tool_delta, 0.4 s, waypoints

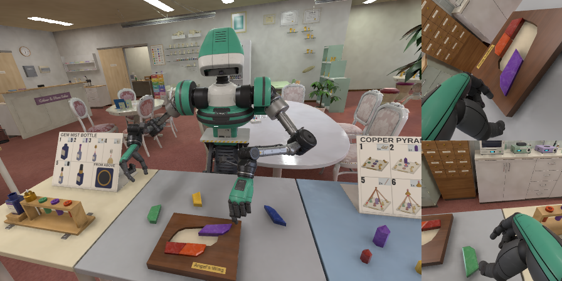R -326 414 673, 46 81 -35, -60 0 -80, 29, tips 15 17 124, 15 77 126, 6 44 74, -10 40 66, -22 40 59. L 70 513 528, 10 99 -5, 52 -1 86, 29, tips 15 -16 124, 15 -77 125, 6 -44 74, -10 -40 66, -21 -39 59. Base. Camera 579, -3 38 92, 100 7 0

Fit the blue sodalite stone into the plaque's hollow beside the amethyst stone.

R500500500500500500501t500500500i500500500m500500500r500500499l501500500 L456547511498536539500t500500500i500500500m500500500r500500499l499500500 B500500500
